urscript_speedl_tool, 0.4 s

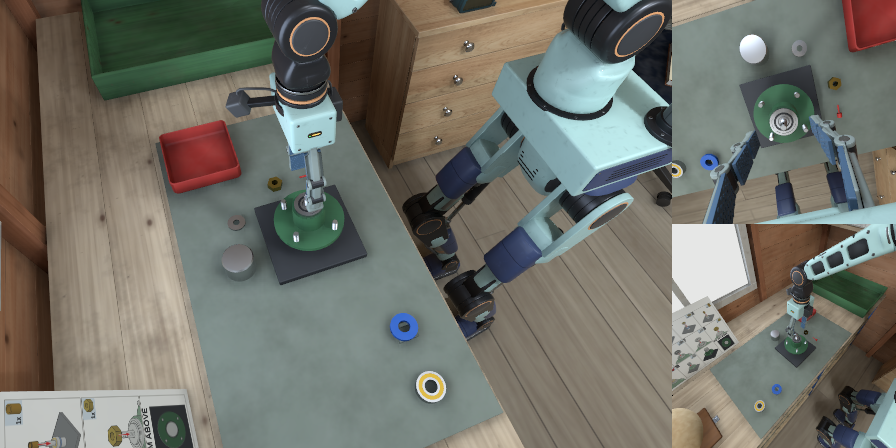R -33 567 431, -1 100 0, -36 0 93, 76. Base. Camera 748, 2 85 52, 100 -3 0

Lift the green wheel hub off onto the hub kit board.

speedl(in_tool([-0.002, -0.002, 0.134, 0.00, 0.00, 0.00]), a=5)
rq_move(115)
set_base([0.000, 0.000, 0.000])
